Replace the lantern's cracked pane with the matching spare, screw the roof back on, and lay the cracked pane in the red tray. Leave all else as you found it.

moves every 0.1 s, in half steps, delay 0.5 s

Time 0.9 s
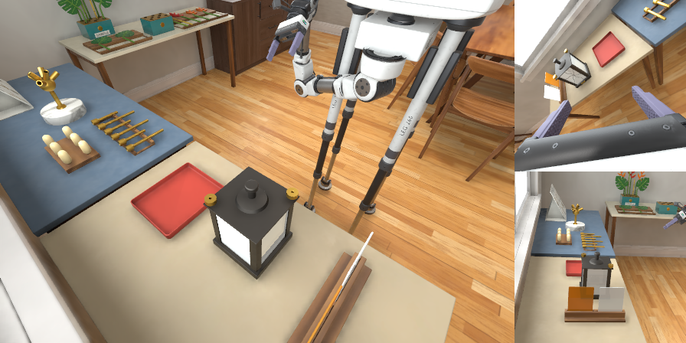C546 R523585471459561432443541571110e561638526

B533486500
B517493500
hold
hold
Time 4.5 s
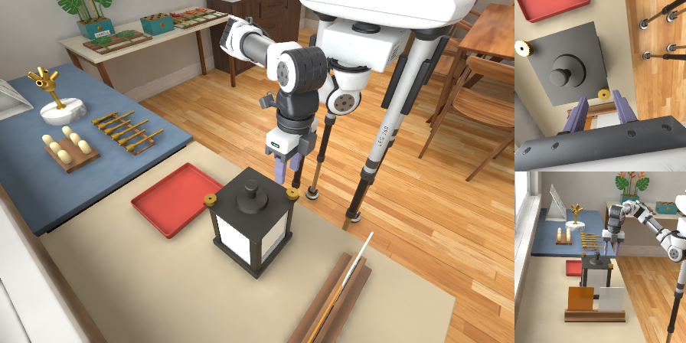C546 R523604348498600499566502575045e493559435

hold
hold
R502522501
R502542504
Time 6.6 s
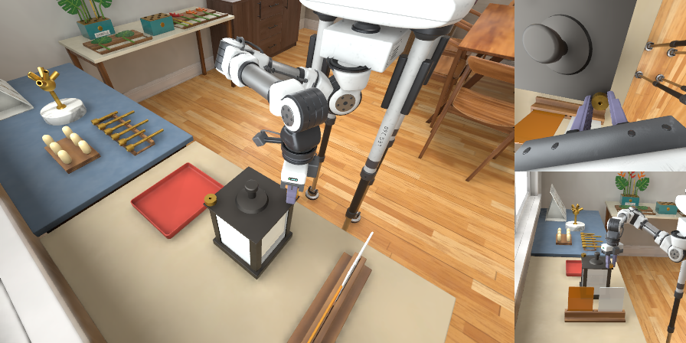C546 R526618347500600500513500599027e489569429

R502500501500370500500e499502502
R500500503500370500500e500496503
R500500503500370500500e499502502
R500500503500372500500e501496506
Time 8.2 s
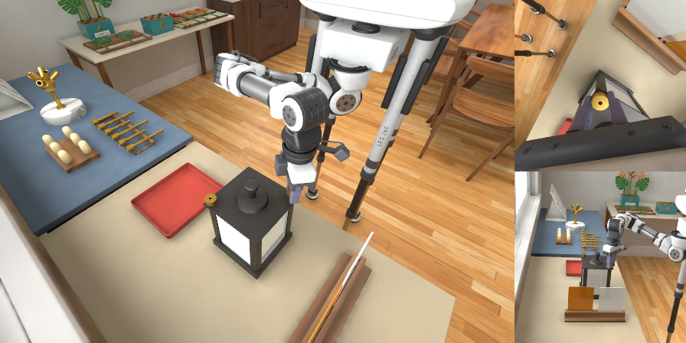C546 R526617347499600500523500403027e487577426

R502500501500380500500
R502500501500418500500
hold
hold
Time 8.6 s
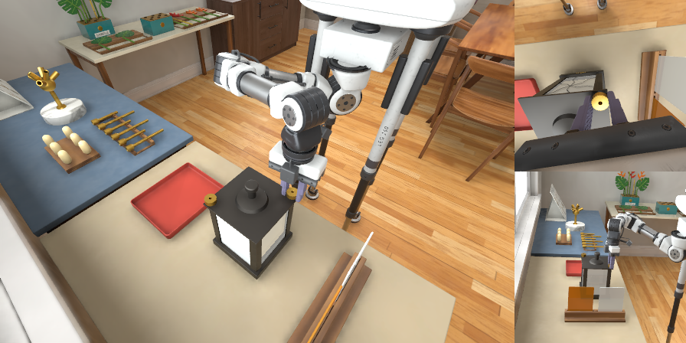C546 R526617347499600500590500456027e487577426

hold
R502500501500500500511
hold
hold
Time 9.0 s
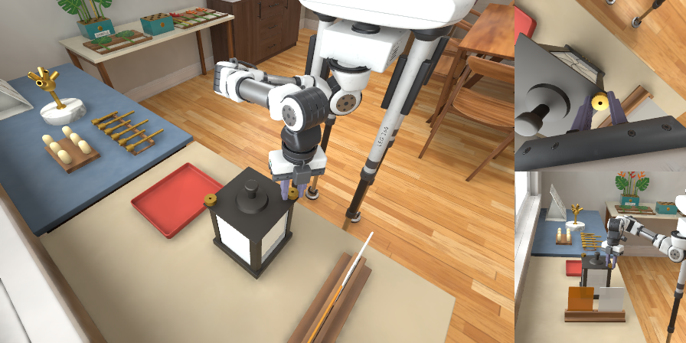C546 R526617347500600500598500519027e486582425

hold
R500500500500526500500
R500500500500572500500
R498500499500610500500
R498500499500624500500
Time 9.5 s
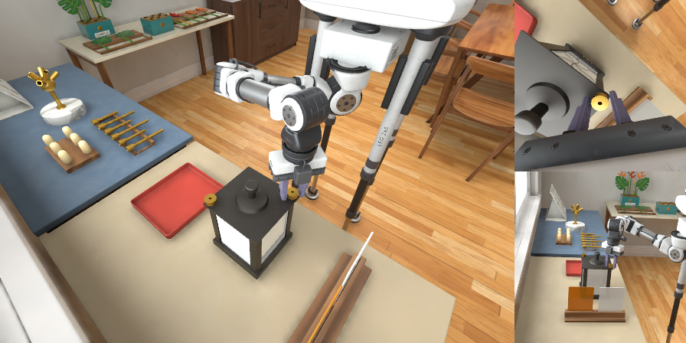C546 R526617347500600500598500522038e486582424

R500500500501628498500e514446518
R500500500500628500500
R500498500500628500500e514454514
R500500500500626500500e505484507
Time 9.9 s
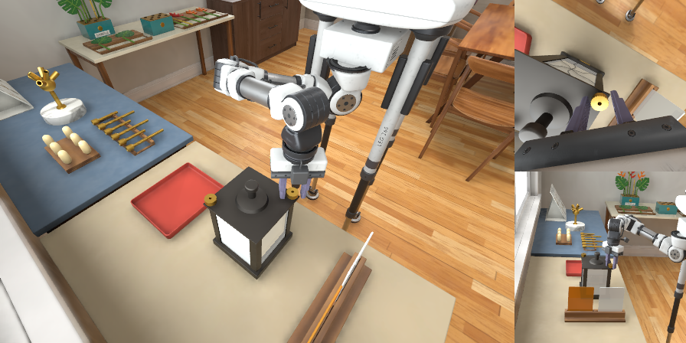C546 R526617347499600500600501491038e486581425

R498500499498628499500e499502502
R500500500500628500500e499504502
R500500500500628500500e500498503
R500500500500626500500e502496501
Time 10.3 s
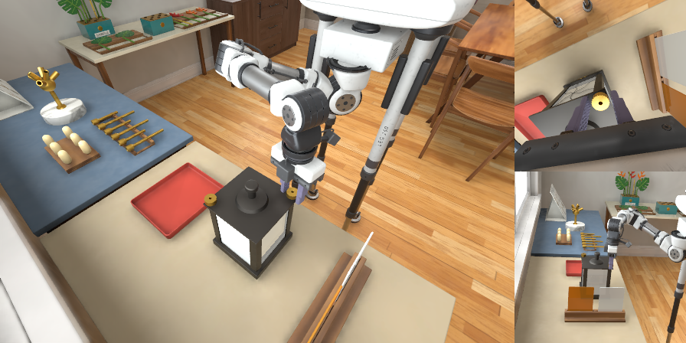C546 R526618347499600500558501418038e488570428

R500500500500626500500e497504500
R500500500500628500500e500500500
R500500500500628500500e498506499
R500500500500628500500e503492502
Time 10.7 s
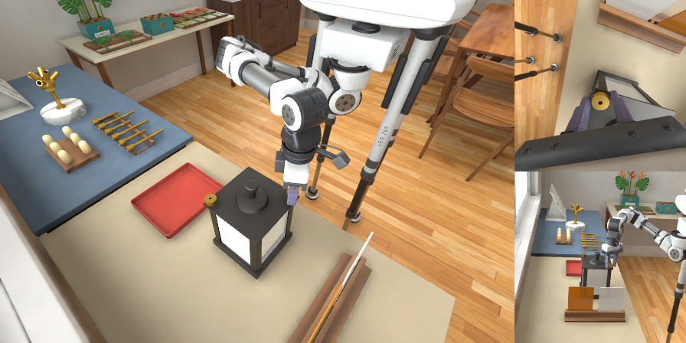C546 R526617347500600500474500403038e489568429

R500500500500628500500e500500500
R500500500500628500500e500498500
R500500500500626500500e498504499
R500500500500626500500e498506499
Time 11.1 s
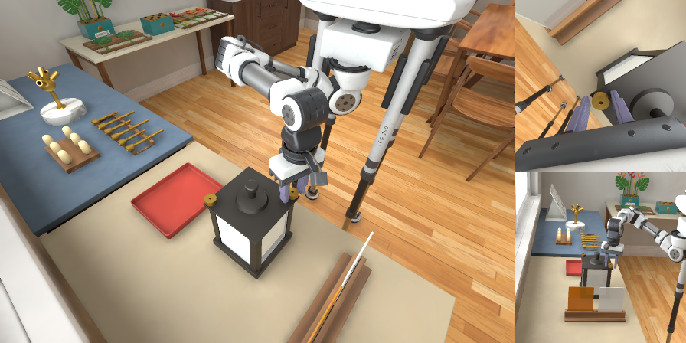C546 R526617347500600500409500458038e489568429

R500500500500628500500e500500500
R500500500501628498500e500500500
R500500500501628498500e503492502
R500500500500628500500e498504499
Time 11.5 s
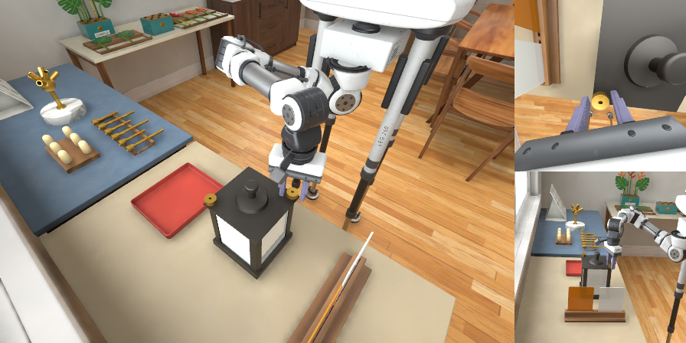C546 R526617347500600500409500542038e489568429

R500500500500628500500e503492502
R500500500500628500500
R499500502500602500462
R500498500500554500500
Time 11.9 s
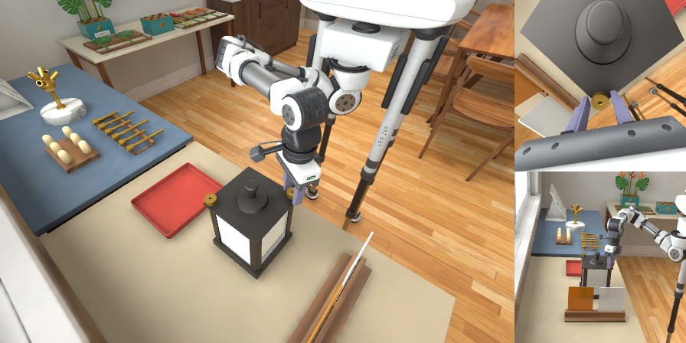C546 R526617347500600500474500597038e489568429

hold
hold
hold
hold
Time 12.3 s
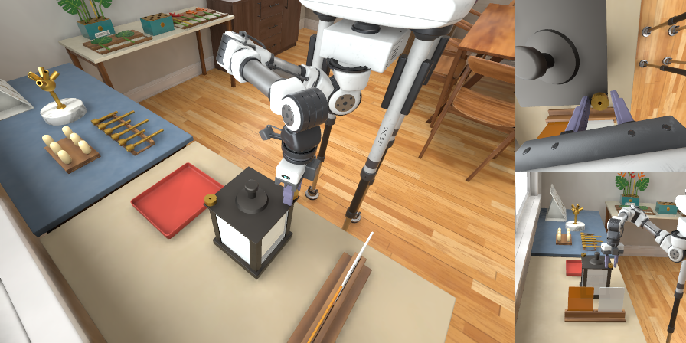C546 R526618347500600500549500587038e490566430

R500500500500474500500
R500500500500426500500e485536490
R502500501500388500500
R502500501500372500500
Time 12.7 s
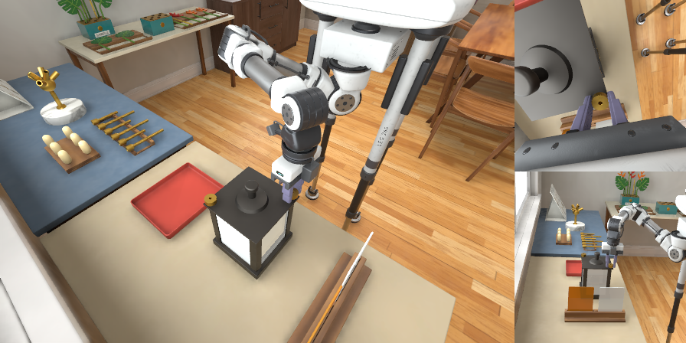C546 R526617347500600500568500573027e492562431

R502500501500370500500e482554484
R502500501500368500500
R502500501500370500500e493526489
R502500501500370500500e497514495
